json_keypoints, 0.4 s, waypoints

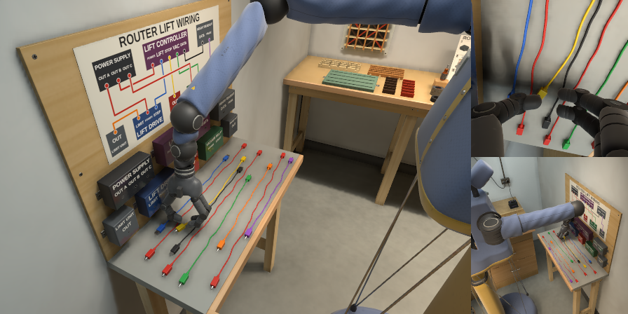R 757 136 30, -3 20 -98, -98 -19 -1, 24, tips 0 -24 159, 15 22 160, -15 23 160. Base. Camera 335 681 768, 33 -74 -58, -91 -40 0
{"arm": {"points": [760.7, 112.2, 147.4, 778.7, 140.7, 30.1, 735.1, 132.2, 29.7], "thumb": [0.0, -24.3, 158.6], "index": [15.2, 22.4, 160.1], "middle": [-15.2, 22.7, 159.7]}, "base": [0.0, 0.0, 0.000]}

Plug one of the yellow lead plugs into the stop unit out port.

{"arm": {"points": [755.1, 112.3, 159.3, 773.1, 140.7, 42.0, 729.0, 132.1, 41.7], "thumb": [0.0, -24.2, 158.7], "index": [15.2, 22.6, 160.5], "middle": [-15.2, 23.3, 159.7]}, "base": [0.0, 0.2, 0.000]}
